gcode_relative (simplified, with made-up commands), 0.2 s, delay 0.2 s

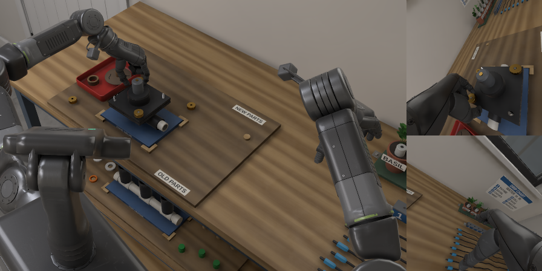R 545 -98 330, 0 0 -100, 100 0 0, 96, tips 15 -12 123, 21 106 124, 4 106 125, -13 107 122, -28 104 102. L 469 540 110, 0 0 -100, -82 57 0, 18, tips 14 -26 124, 14 -75 126, 6 -43 74, -10 -41 66, -21 -39 59. Base. Camera -89 -452 1061, 44 53 -72, 77 -64 0

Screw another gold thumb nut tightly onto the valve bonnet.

T1 G91 G1 X1.5 Y0.4 Z-0.7
T2 G91 G1 X11.5 Y14.0 Z-0.9 A0.0 B0.0 C0.0 S13.9
T2 M100 (thumb) 1.1 0.0 0.6
T2 M100 (index) -0.1 -2.2 0.5
